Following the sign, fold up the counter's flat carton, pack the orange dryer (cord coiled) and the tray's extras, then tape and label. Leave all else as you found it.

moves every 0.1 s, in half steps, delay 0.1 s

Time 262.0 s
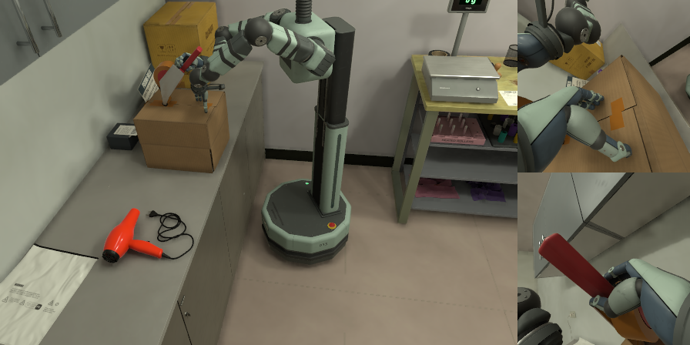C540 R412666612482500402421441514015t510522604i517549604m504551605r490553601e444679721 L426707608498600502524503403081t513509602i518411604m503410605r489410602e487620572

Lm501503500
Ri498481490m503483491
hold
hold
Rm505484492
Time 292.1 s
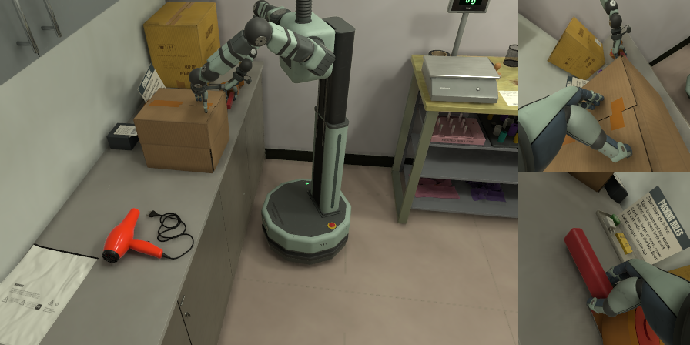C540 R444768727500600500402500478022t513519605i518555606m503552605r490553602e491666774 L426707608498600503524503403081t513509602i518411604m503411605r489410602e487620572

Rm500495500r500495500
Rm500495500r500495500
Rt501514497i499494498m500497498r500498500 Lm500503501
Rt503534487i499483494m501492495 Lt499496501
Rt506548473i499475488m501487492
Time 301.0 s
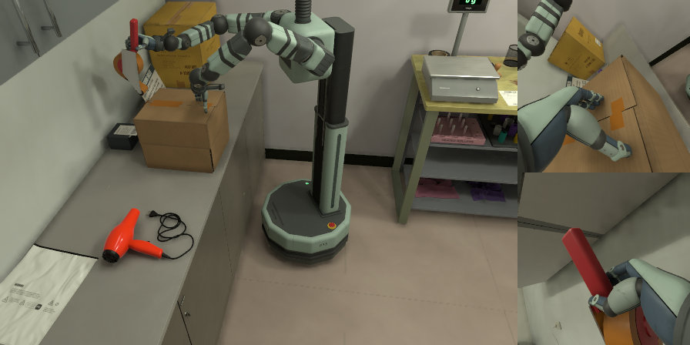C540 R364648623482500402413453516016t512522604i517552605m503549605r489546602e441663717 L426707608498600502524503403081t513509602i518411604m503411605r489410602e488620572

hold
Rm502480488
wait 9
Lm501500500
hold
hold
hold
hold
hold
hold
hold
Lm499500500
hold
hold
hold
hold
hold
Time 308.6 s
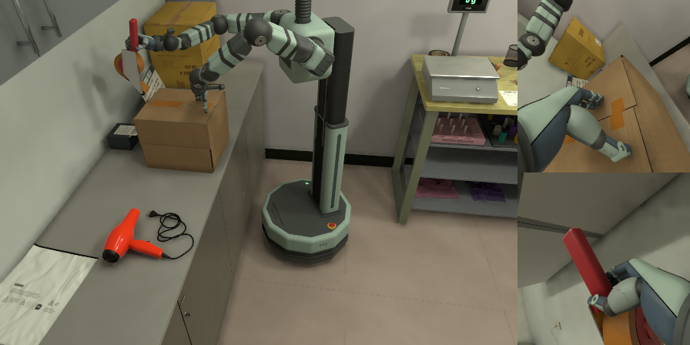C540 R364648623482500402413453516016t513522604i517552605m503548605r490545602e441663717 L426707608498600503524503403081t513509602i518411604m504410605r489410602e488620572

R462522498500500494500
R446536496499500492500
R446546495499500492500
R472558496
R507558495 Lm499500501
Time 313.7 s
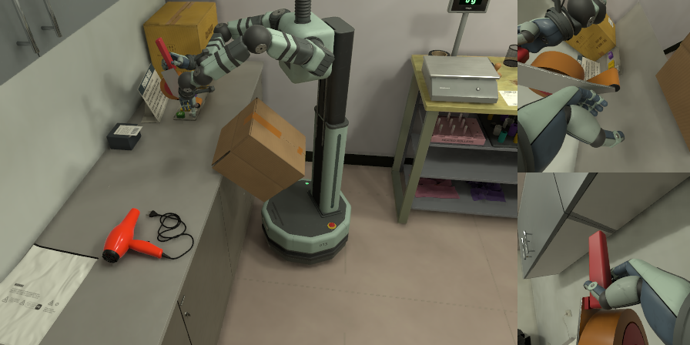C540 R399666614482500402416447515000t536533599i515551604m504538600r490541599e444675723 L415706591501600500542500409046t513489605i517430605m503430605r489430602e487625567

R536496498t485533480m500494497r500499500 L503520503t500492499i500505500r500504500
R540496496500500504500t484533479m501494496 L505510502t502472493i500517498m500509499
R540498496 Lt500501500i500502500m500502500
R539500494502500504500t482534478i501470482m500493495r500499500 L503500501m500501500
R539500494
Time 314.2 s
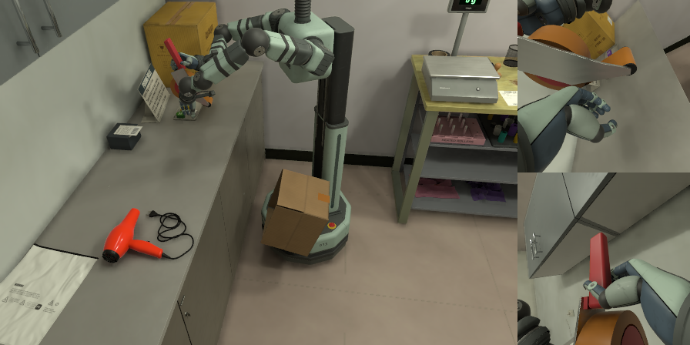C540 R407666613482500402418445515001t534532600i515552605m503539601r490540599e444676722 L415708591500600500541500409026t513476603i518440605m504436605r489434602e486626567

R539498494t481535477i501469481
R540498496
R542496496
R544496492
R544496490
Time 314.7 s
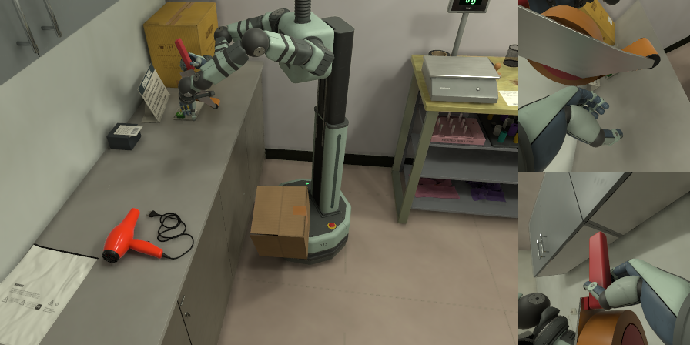C540 R417666612482501402418445515002t533532600i515552605m504540602r490539599e444678721 L415709591501600500541500409040t512487604i518435605m503435605r489434602e486627567

R544498490t482536475i500468480r500499500
R543498493499500498500e502522484
R543496493
R543496493r500503502
R544494492
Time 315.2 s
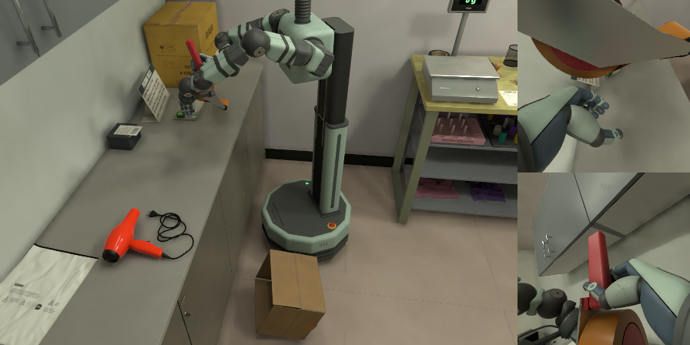C540 R427666609482501402418445515003t533531600i516552605m504540602r490539599e444683716 L415709591500600500541500409040t512487604i518435605m503435605r489434602e486627567

R544498492499498498500
R543498493
R543498495499498498500
R544498497500496500500t483538474i499469481m500492495
R545496498
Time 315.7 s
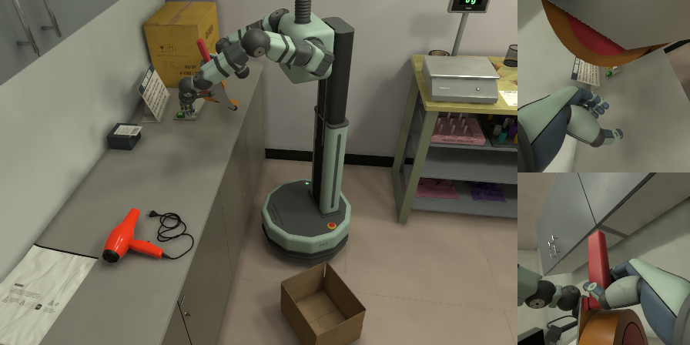C540 R438665607483500401417447514003t533531600i516552605m504540602r490542601e446688710 L415709591500600500541500409040t512487604i518435605m503435605r489434602e486627567

R543498499500496500500e515532489
R545498498500494500500m500493496e520540491
R543498499498494501500e518536492
R545496498498494501500i498470482m499494497e519534488
R542496497500496500500m498497498e521538489
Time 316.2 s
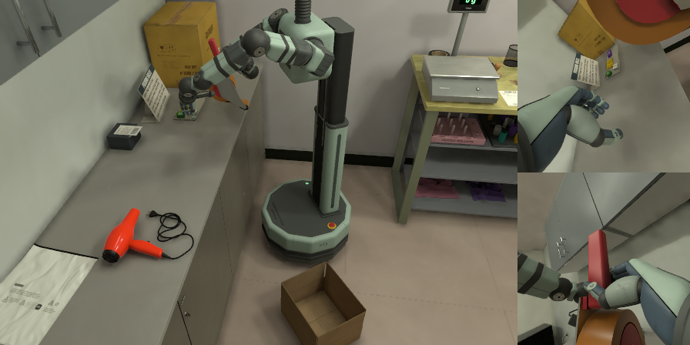C540 R448665607487500401416446511004t534530600i518552605m506541603r490542601e449697706 L415709591500600500541500409040t512487604i518435605m503435605r489434602e486627567

R537496500500496500500e520530490
R530498500500496500500m499493496
R518498501t484538474m500490494
R509498501m500487492
Rm501486491
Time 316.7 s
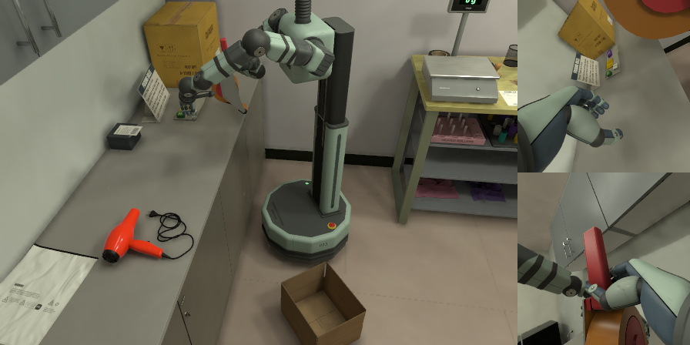C540 R455665606490500400416447508007t529530601i517554605m502544604r490542601e454704703 L415709591500600500541500409040t512487604i518435605m503435605r489434602e486627567

hold
hold
Rt486539473m500487492
R506496504
hold
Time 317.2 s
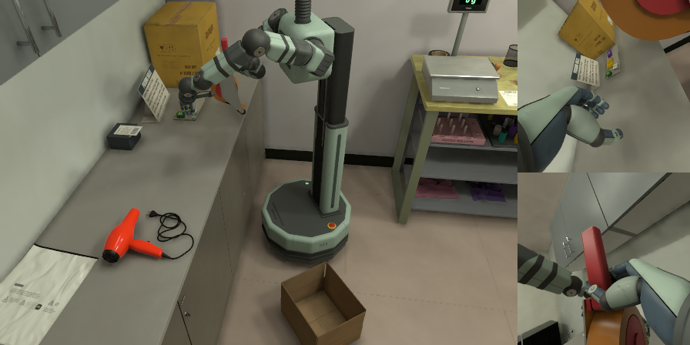C540 R455665606490500400416447508008t529529602i518554605m504545604r490542601e454704703 L415709591500600500541500409040t512487604i518435605m503435605r489434602e486627567

hold
R505498502
hold
hold
R498474505
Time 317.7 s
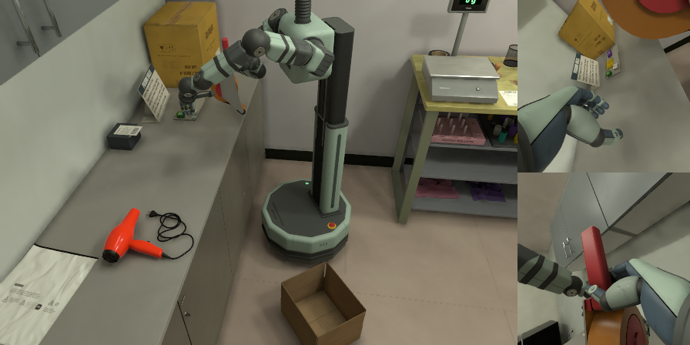C540 R455665606490500400416447508008t529529602i518554605m504545604r490542601e454704703 L415709591500600500541500409040t512487604i518435605m503435605r489434602e486627567

R489456511499496503500
R465464525500490506500
R437492542502482510500 L501498502
R419500560502476510500
R415498577503472507500
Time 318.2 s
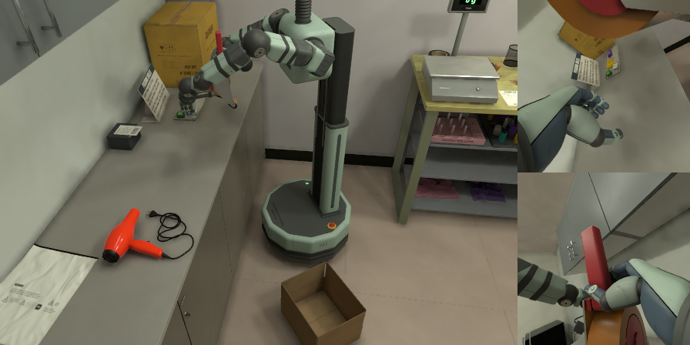C540 R446660611499500400418442500008t529529602i518554605m504545604r490542601e447689716 L415709590500600500542500409040t512487604i518435605m503435605r489434602e486627567

R427492589503472503500
R441486596504472500500e553434616
R460480601506476498500e563456599
R475476606505480496500e569466586
R489480609504484494500
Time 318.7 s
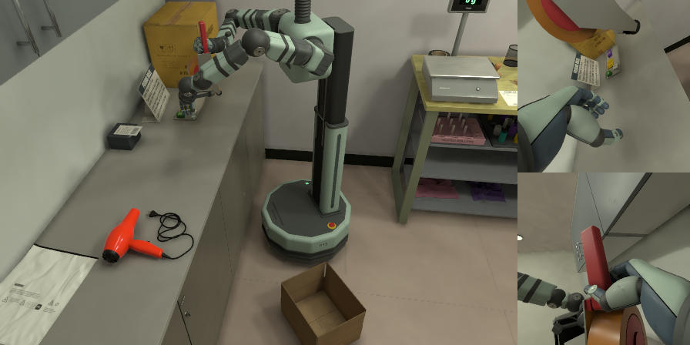C540 R431657635522504403422441480008t529529602i518554605m504545604r490542601e457668750 L415708591501600500541500409040t512487604i518435605m503435605r489434602e486627567

R503486611503490497500
R518496610503496497500
R528500608
R533510605502504499500
R536518602503508501500
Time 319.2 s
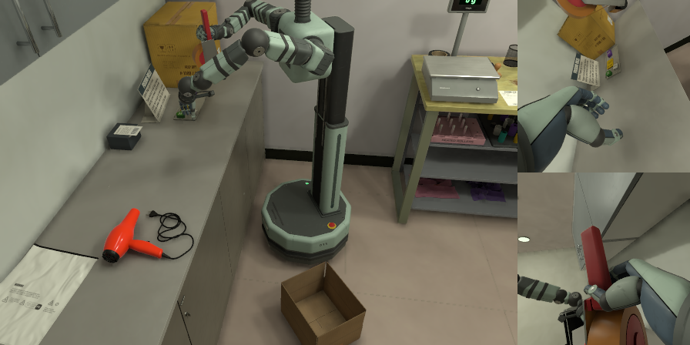C540 R433656664528505404421445474008t529529602i518554605m504545604r490542601e480662769 L415709591501600500541500409040t512487604i518435605m503435605r489434602e485627567

R538526601503510501500
R541534598502512504500
R542540595502516504500
R543546592502518506500
R544550588500518506500 L504498498
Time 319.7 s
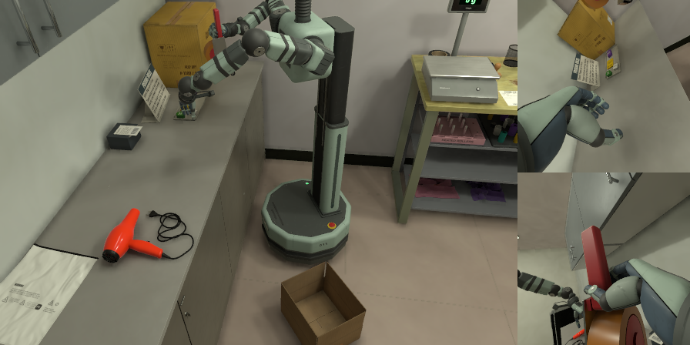C540 R443667693515508401419444483008t529529602i518554605m504545605r490542601e513658778 L415709591501600500541500409040t512487604i518435605m503435605r489434602e485627567

R543554586501520508500
R542560584501522508500
R543564582501522508500
R542568580500524511500
R541568578500524511500
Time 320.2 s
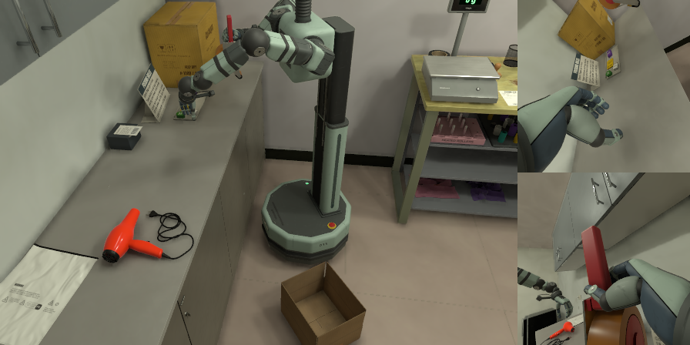C540 R452681714497509400421439497008t529529602i518554605m504545605r490542601e526656777 L415708591501600500541500409040t512487604i518435605m503435605r489434602e485627567

R540572574500524511500
R539574572500526511500
R538576571501526513500
R538578569501526513500
R537580567501526513500
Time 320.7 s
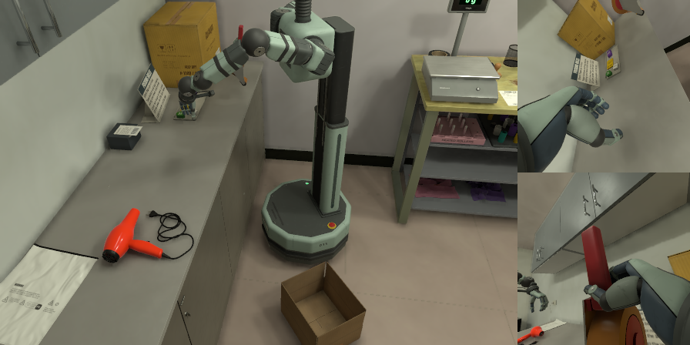C540 R461700734473507404429432515008t529529602i518554605m504545604r490542601e536668774 L415708591501600500541500409040t512487604i518435605m503435605r489434602e485627567

R535580561501526513500
R523580538504520509500
R508576508505510502500
R491552478515504494500
R478520457526502485500
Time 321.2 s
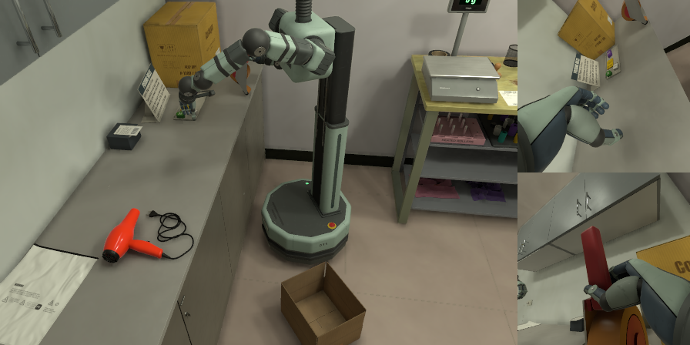C540 R466721744457507410436427524008t529529602i518554605m504545604r490542601e544693762 L415708591500600500541500409040t512487604i518435605m503435605r489434602e485627567

R472502443533502482500
R472502438535502479500
R472506438535502479500
R471512436535502479500e407422526
R472516438533502482500e424440515
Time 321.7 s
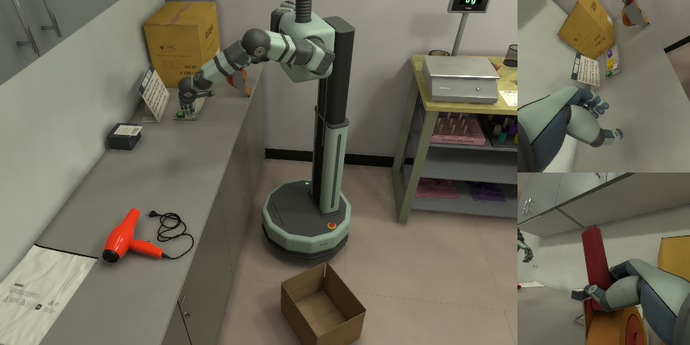C540 R458724729460540418424435506008t529529602i518554605m504545604r490542601e525669776 L415709591500600500541500409040t512487604i518435605m503435605r489434602e485627567

R473518440533502482500e448456506
R476522447533502482500e470468502 Le500500500
R477526455533502482500
R479534470535504481500
R480536484533504482500
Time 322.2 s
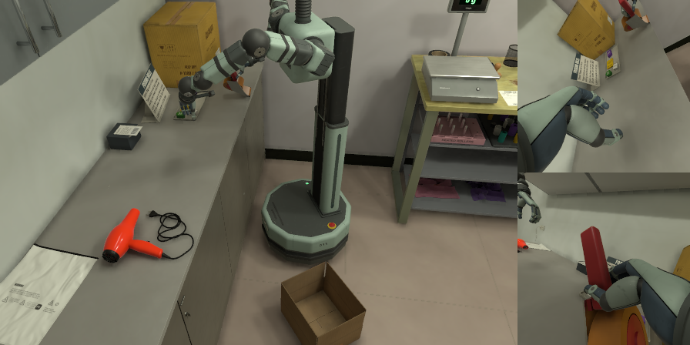C540 R451732716468569435414451490008t529529602i518554605m504545604r490542601e513659778 L415708591500600500541500409040t512487604i518435605m503435605r489434602e485627567

R484542498533504482500
R485546506533504482500
R489548515534504483500
R490552522534504483500
R491554525534504483500
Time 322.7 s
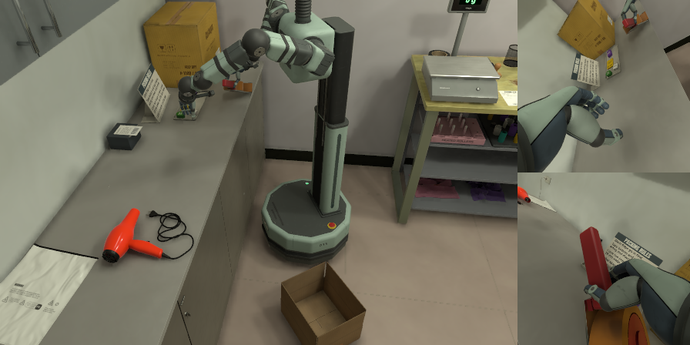C540 R447746718480590460406471481008t529529602i518554605m504545604r490542601e509658777 L415708591500600500541500409040t512487604i518435605m503435605r489434602e485627567

R494558526533504482500
R496560526533504482500
R494562522534504483500
R495556515531504487500
R498548512528504488500
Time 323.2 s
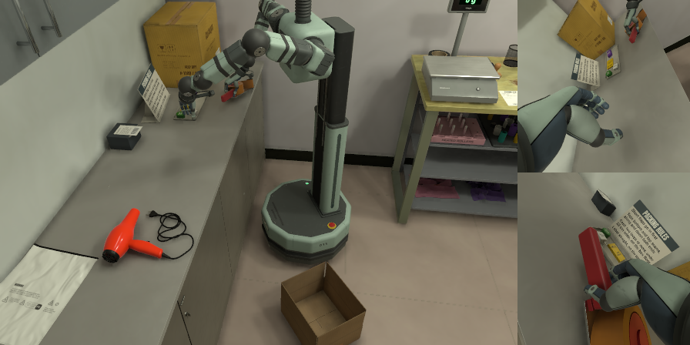C540 R445762725495599490402493479008t529529602i518554605m504546604r490542601e499663776 L415708591500600500541500409040t512487604i518435605m503435605r489434602e485627567

R500532506518502492500
hold
R504502500i498469482
hold
Rt488540473i498470484m500489494
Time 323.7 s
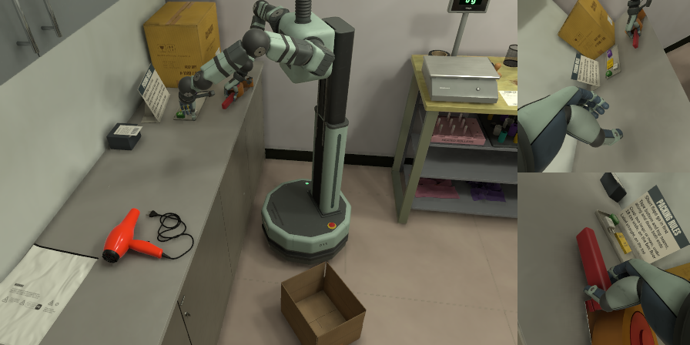C540 R445768727499600500402499480009t528528602i518554605m504545603r490542601e492666774 L415708591500600500541500409040t512487604i518435605m503435605r489434602e485627567

R503502501499500498500t494524490i500485494m500494497
Rt500499500i501500500m500499500
Ri500501500m500501500r500501500
Ri500501500
Rt498501499i500501500m500502500r500502500
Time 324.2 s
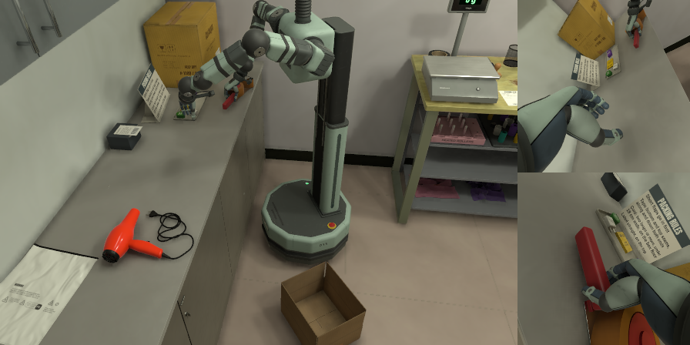C540 R445768727500600500402500480013t531525602i518555605m504546603r490542601e491666774 L415708591501600500541500409040t512487604i518435605m503435605r489434602e485627567

Rt496499500i500502500m500503500r500504500
Rt495496501i500506500m500508501r500508501
Rt490492502i500510500m500513501r500513501
Rt487488502i500512500m500514501r500515501
Rt487488501i500511500m500514501r500516501
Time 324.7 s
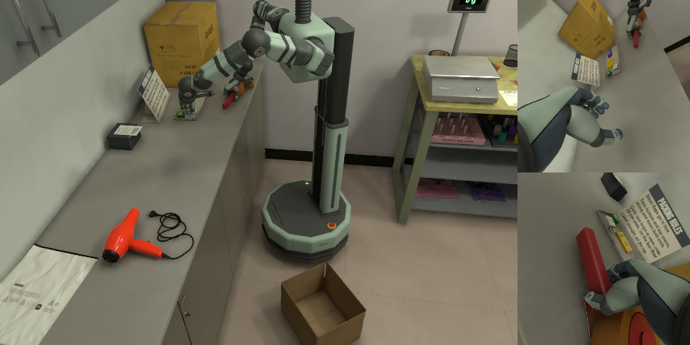C540 R445768727500600500402500480027t523520603i518563605m504556604r490552602e492666774 L415708591500600500541500409040t512487604i518435605m503435605r489434602e485627567

Rt492489501i500510500m500512501r500513501
Rt496492500i500508500m499510500r499513500
Ri500504500
Ri499500500
Ri500498500
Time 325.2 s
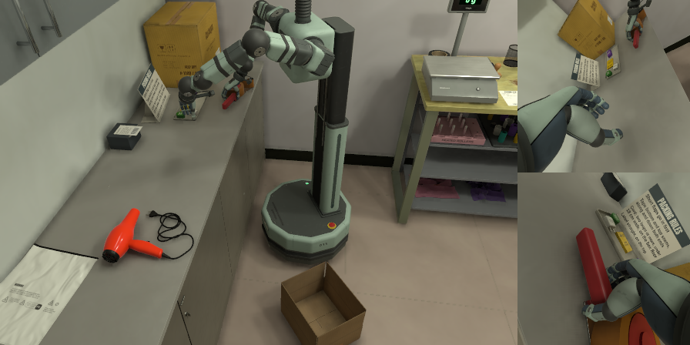C540 R445768727500600500402500480054t513507604i518575605m503572605r489572602e492666774 L415708591500600500541500409040t512487604i518435605m503435605r489434602e485627567

hold
Ri500498500
Ri500499500
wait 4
R501498497
R502498495
hold
hold
R502496499 L506500498
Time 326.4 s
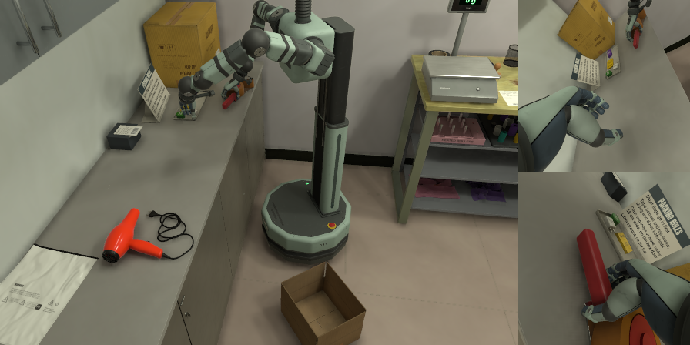C540 R445768726500600500402500480054t513506604i518573605m503572605r489573602e491666774 L415708591500600500541500409040t512487604i518435605m503435605r489434602e485627567

R502478499 L519510488494498496500
R502454499 L532522473490496491500
R504430498 L548534460484494487500
R504416498 L562542452480492483500
R503410497 L567546448479492481500
